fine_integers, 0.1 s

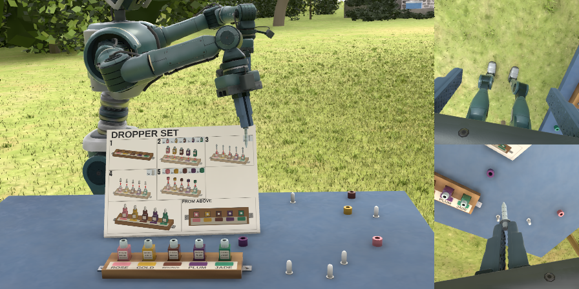R 473 -592 313, 18 -18 -97, 72 69 1, 6. L 461 62 351, 0 0 -100, 0 -100 0, 110. Base. Camera 520 -1946 612, -9 96 -25, 100 8 -4
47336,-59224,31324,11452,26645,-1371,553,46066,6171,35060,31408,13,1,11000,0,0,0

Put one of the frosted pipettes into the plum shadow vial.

43835,-64562,29824,12504,26204,-1508,2,46073,6169,35046,31413,13,3,11000,25,1,0
